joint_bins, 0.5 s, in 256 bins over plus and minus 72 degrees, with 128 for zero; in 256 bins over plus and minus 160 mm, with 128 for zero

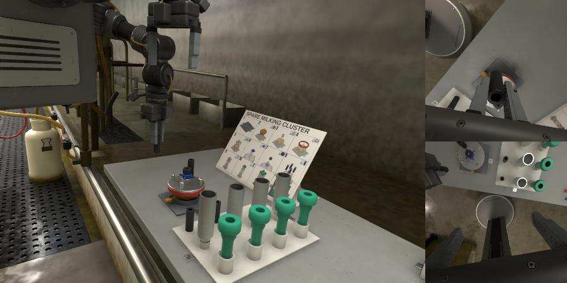R joints 141 13 -119 130 -47 29 -154, 372 -102 453, 0 0 -100, 0 -100 0, 110. L joints 91 8 -111 91 -69 1 90, 508 71 202, 0 0 -100, 99 13 0, 22. Torso joints 895. Base. Camera -111 -530 460, 81 51 -29, 55 -83 7

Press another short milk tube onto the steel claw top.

128 127 128 128 128 128 129 255 117 112 123 98 134 129 115 20 128 128 128 128
